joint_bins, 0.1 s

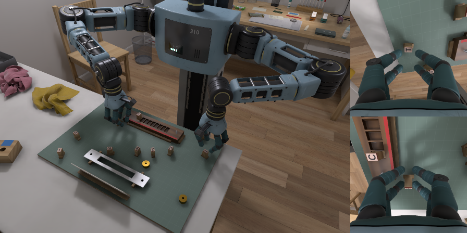R joints 97 42 -106 112 93 -76 70, 421 -121 50, -2 5 -100, 100 -1 -2, 13, tips 19 -15 131, 19 15 131, -19 15 131, -19 -16 132. L joints 92 67 -98 128 -93 85 -42, 376 230 63, 0 1 -100, -21 -98 -1, 24, tips 19 20 131, 19 -20 131, -19 -20 131, -19 20 131. Torso joints 625. Base. Camera 915 352 659, -67 -32 -66, -46 89 4

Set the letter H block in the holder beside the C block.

126 111 125 111 133 113 143 31 128 128 128 128 128 128 128 128 128 128 128 128 128 128 128 128 128 128 128 55 128 128 128 128 128 128 128 128 128 128 128 128 128 128 128 128
